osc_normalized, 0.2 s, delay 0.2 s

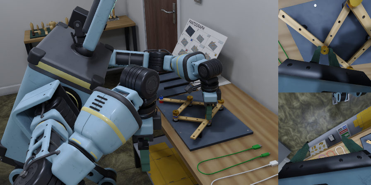R 348 -384 231, 0 -1 -100, 0 100 -1, 110. L 594 36 58, 1 0 -100, 8 100 0, 25. Base. Camera 386 -996 744, -6 88 -48, 100 3 -8

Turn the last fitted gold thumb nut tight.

[0.000, 0.000, 0.000, 0.000, 0.000, 0.000, -1.00, -0.004, 0.003, -0.001, 0.005, 0.000, -0.471, 1.00, 0.000, 0.000, 0.000]
